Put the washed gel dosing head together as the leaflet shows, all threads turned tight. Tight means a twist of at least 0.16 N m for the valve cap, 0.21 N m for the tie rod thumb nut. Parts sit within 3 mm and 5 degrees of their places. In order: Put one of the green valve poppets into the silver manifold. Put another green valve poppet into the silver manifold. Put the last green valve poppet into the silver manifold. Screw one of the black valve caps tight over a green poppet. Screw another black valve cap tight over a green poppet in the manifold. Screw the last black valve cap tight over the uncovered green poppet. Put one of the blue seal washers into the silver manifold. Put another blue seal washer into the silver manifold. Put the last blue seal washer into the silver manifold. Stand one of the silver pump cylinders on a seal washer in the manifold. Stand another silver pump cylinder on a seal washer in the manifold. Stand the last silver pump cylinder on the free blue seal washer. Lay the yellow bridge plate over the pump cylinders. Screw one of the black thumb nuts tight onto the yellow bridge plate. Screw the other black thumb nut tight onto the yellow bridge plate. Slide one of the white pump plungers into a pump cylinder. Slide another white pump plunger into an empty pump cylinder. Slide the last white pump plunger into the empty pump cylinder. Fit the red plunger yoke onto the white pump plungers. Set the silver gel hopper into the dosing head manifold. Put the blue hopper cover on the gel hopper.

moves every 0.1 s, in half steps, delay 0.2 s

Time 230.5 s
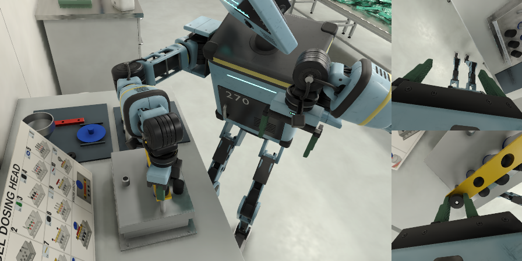C541 R488661371500600500527500596030e457619441 L563624386500600500415500552110e634589362

R500502500500536500500
hold
hold
hold
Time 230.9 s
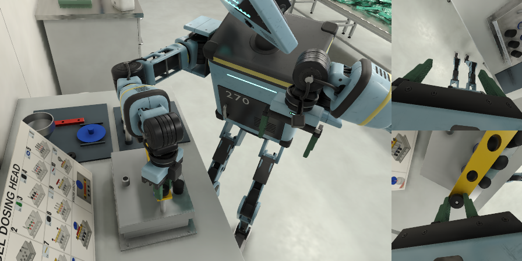C541 R488661371500600500551501586030e457619441 L563624386500600500415500552110e634589362

R500502500500518498500
R500502500502534498500
R500502500502540498500
R500502500502534498511
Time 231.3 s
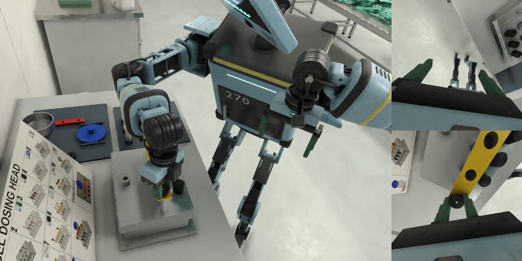C541 R488661371500600500561501579030e457619441 L563624386500600500415500552110e634589362

R500502500502504498500
R500502500500474500500e498494502
R502502500500466500500
R500502500500474500500
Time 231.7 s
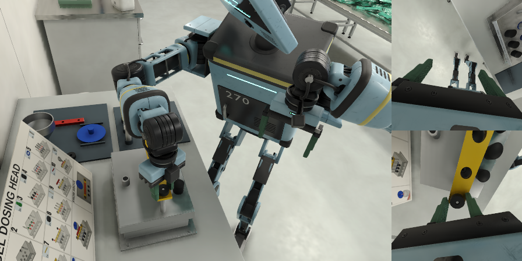C541 R488661371500600500565501576041e457619441 L563624386500600500415500552110e634589362

R498502500500482500500
R498502500500484500500
R498502500500482500500
R498502500500480500500
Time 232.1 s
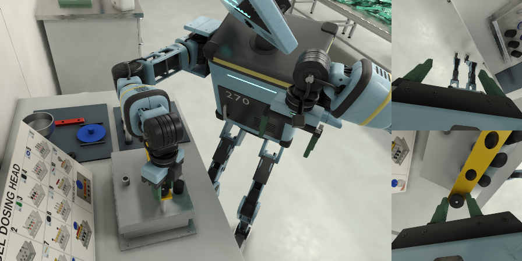C541 R488661371500600500552500586041e457619441 L563624386500600500415500552110e634589362

R500502500500468500500
R500502500500456500500
R500502500500450500500
R500502500498448500500
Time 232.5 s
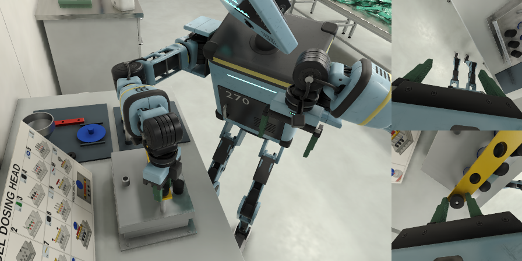C541 R488661371500600500531500595041e457619441 L563624386500600500415500552110e634589362

R502502498498448500500e498492502
R500502498500450500500
R498502500500448500500
R496502499498448500500
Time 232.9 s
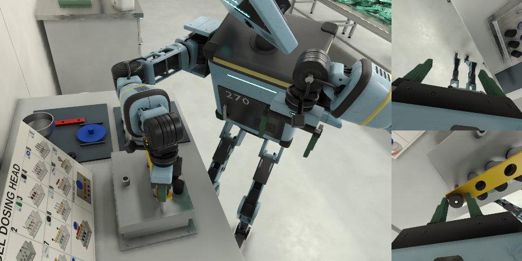C541 R489661371500600500493500600041e457618441 L563624386500600500415500552110e634589362

R496502499498450502500
R498502498500450502500
R498502498500448500500
R498502498498448500500
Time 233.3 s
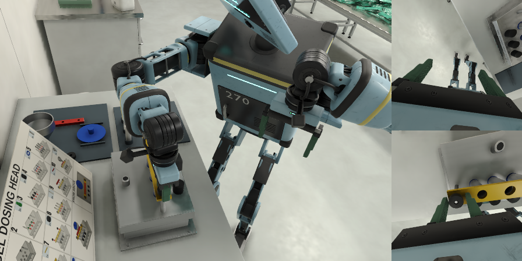C541 R488661371499600501452499588041e457618441 L563624386500600500415500552110e634589362

R498502498498450500500
R500502498498456500480
R500502498500490500500e500494500
R500502498500526500500
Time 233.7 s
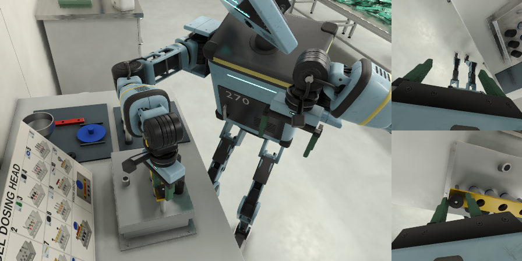C541 R488661371500600500427500568033e457618441 L563624386500600500415500552110e634589362

R498502500500544498500
R500500500500498500500
hold
hold
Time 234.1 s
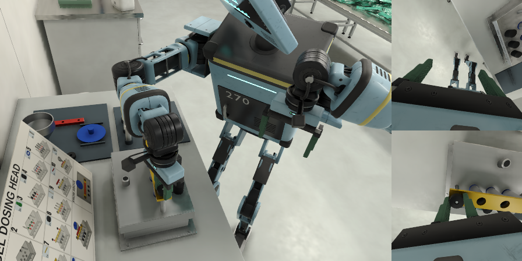C541 R488661371499600501435499576030e457618440 L563624386500600500415500552110e634589362

hold
hold
R500500500500520500500
R500500500500540500500
R500500500500550500500
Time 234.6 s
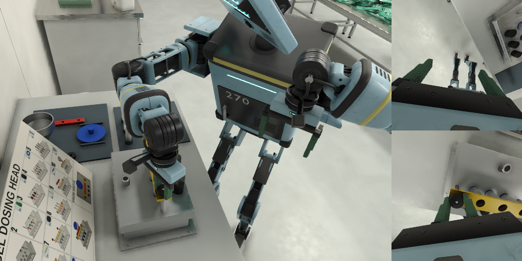C541 R488661371499600501436499576030e457618440 L563624386500600500415500552110e634589362

R500500500500548500500
R500500500500530500500
Re498494504
R500500500500506500500
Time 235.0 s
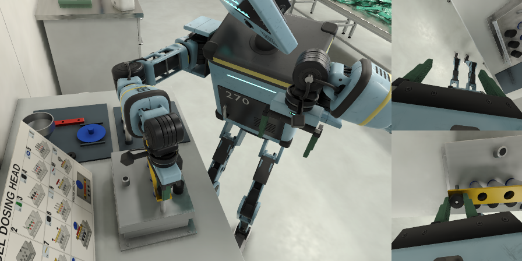C541 R488661371499600500460499592030e457618440 L563624386500600500415500552110e634589362

hold
hold
R500500500500504500511
hold
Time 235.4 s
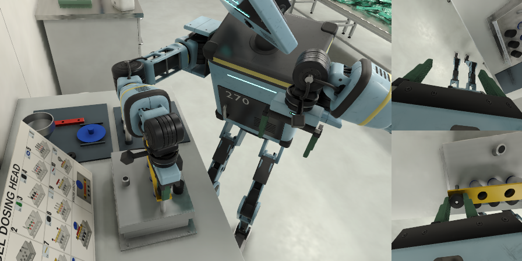C541 R488661371499600500461499592030e457618440 L563624386500600500415500552110e634589362

hold
hold
R500496500
R498480502
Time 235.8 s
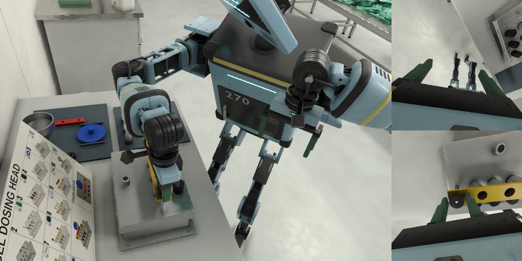C541 R488661371499600500462499593041e457618440 L563624386500600500415500552110e634589362

R493460505
R466454526500506500500
R438458546500514500500
R415474562500520498500e438488563
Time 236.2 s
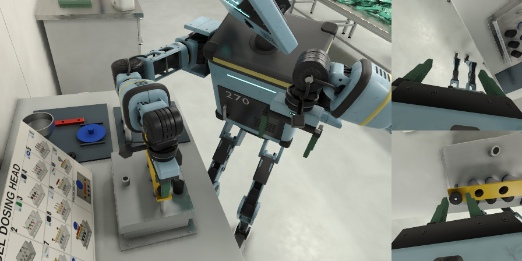C541 R486654373499600500464499593041e455615442 L563624385500600500415500552110e634589362

R411490565500522498500e434480578
R409500567500524500500e437484585
R409506567500524500500e445498582
R409508567500524500500
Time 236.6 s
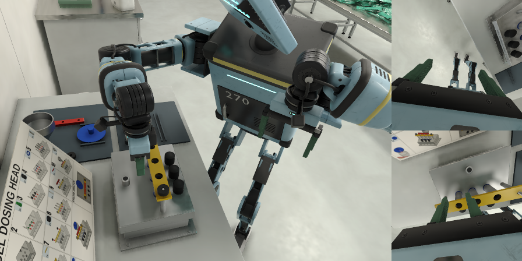C541 R467651387500600500480500598041e441612458 L563624386500600500415500552110e634590362

R409512567502524500500
R409512567502524500500
R409514567500524500500
R409514567500524500500e476506578
